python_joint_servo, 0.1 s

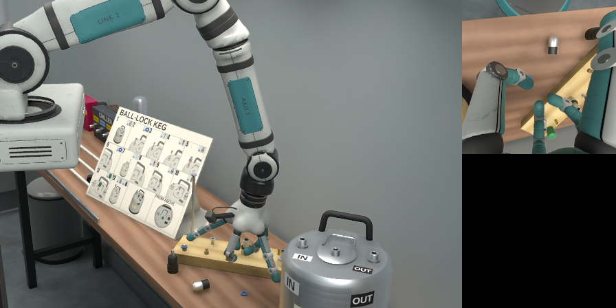R joints -5 63 101 17 27 -65, 502 72 105, -17 12 -98, 59 81 0, 32, tips 0 -27 133, 112 -36 130, 13 18 133, -13 18 133, -113 -37 129. Torso joints 872. Base. Camera 252 -1190 859, 17 92 -36, 99 -17 2
arm.servo_j([-0.084, 1.091, 1.758, 0.305, 0.473, -1.141])
arm.gripper.move(0.032)
arm.move_thumb(0.000, -0.027, 0.133)
arm.move_index(0.112, -0.036, 0.130)
arm.move_middle(0.013, 0.018, 0.133)
arm.move_ring(-0.013, 0.018, 0.133)
arm.move_little(-0.113, -0.037, 0.129)
torso.move(0.872)
base.move(0.000, 0.000, 0.000)

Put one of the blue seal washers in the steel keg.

arm.servo_j([-0.092, 1.096, 1.763, 0.284, 0.439, -1.178])
arm.gripper.move(0.028)
arm.move_thumb(0.000, -0.024, 0.133)
arm.move_index(0.112, -0.036, 0.129)
